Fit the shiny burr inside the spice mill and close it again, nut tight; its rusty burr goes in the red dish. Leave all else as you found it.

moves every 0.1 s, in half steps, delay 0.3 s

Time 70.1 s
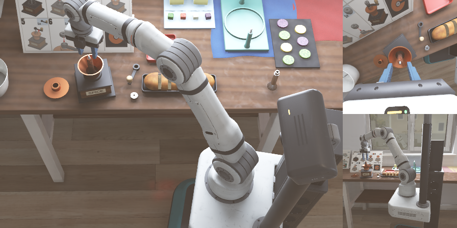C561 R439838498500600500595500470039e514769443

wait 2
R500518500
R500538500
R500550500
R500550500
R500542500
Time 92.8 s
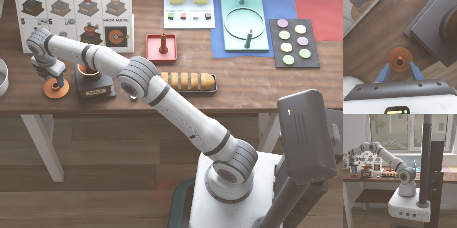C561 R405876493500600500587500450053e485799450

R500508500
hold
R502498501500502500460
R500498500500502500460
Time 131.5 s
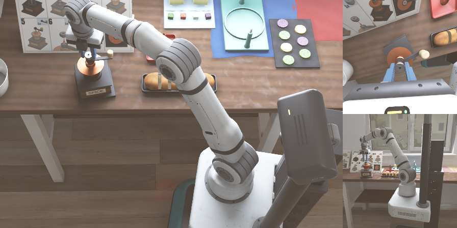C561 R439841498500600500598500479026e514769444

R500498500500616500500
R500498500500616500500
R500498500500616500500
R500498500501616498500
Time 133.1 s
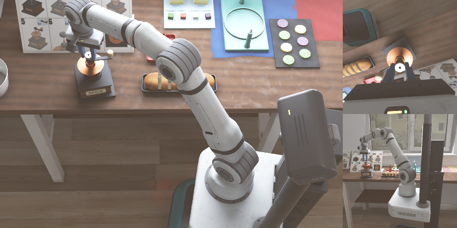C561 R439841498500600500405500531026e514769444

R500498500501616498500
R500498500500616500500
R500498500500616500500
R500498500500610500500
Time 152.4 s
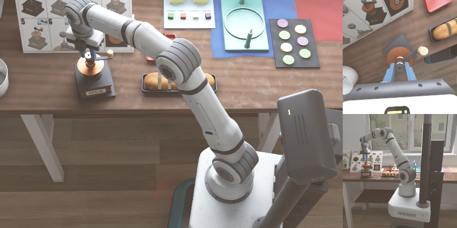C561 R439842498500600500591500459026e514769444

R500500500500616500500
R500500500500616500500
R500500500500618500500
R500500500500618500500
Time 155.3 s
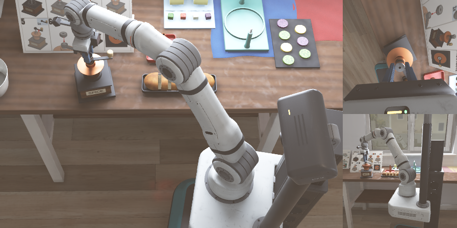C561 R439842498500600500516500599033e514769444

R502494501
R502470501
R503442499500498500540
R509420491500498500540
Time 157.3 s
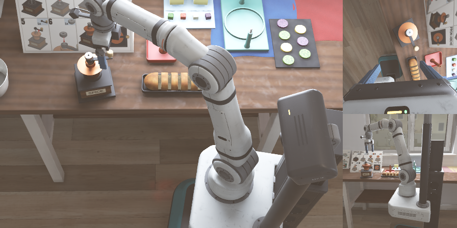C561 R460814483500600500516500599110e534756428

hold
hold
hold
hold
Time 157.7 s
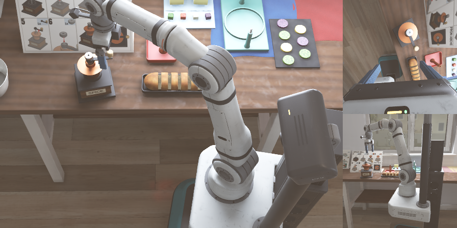C561 R459814483500600500516500599110e534756428

done
